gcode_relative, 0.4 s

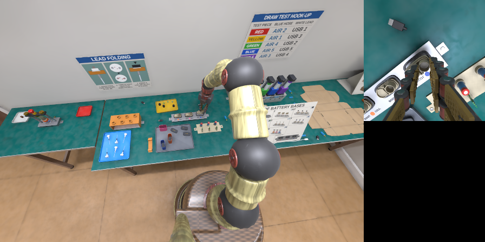R 650 38 79, 0 0 -100, -48 -88 0, 18. Base. Camera 48 193 930, 51 0 -86, 1 -100 0

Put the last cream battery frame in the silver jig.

G91 G1 X0.4 Y1.2 Z-3.3 A0.4 B0.0 C-0.5 S10.7
